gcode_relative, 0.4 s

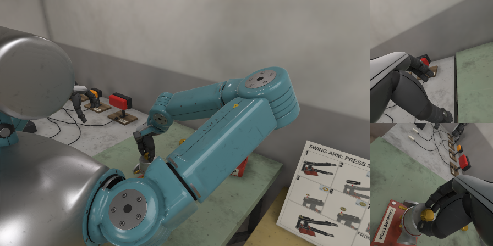R 454 -74 977, 0 -1 -100, 64 77 -1, 30, tips 15 25 124, 21 70 126, 5 69 125. L 557 201 1040, 21 -24 -95, -97 -12 -19, 76, tips 15 -1 125, 21 -92 125, 4 -92 125. Base. Camera -172 -392 1460, 84 26 -47, 30 -95 1

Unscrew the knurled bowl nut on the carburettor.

T1 G91 G1 X2.0 Y1.6 Z0.0 A0.0 B-0.3 C-41.7 S29.6
T2 G91 G1 X0.0 Y0.0 Z0.0 A0.0 B0.0 C0.0 S75.7
